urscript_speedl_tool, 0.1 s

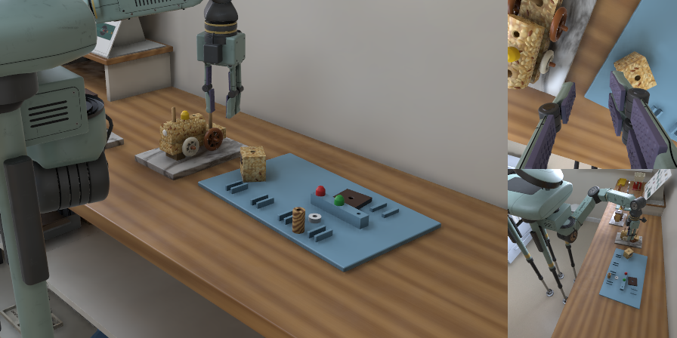R -63 480 1393, 0 100 1, 92 1 -39, 38. Base. Camera 632, 0 41 91, 100 -1 0

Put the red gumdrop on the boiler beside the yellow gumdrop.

speedl(in_tool([-0.067, 0.164, 0.045, 0.04, 0.01, -0.67]), a=5)
rq_move(175)
set_base([0.000, 0.000, 0.00])
